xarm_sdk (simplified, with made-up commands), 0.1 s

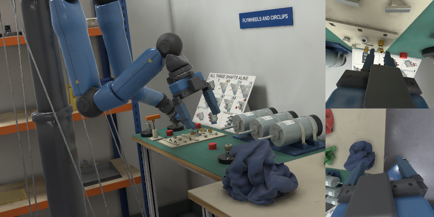R 466 -298 294, 34 -7 -94, -67 -72 -19, 94. L 310 643 53, 58 41 -71, -58 82 0, 31. Camera 595 -1547 562, -19 97 -18, 98 17 -11
right.set_servo_cartesian([466.2, -297.6, 294.4, -168.7, -16.9, -46.5])
right.set_gripper_position(850)
left.set_servo_cartesian([310.2, 642.5, 53.0, 179.8, 45.1, -144.7])
left.set_gripper_position(282)

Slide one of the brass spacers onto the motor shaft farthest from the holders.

left.set_servo_cartesian([310.3, 642.6, 44.7, 179.8, 45.1, -144.8])
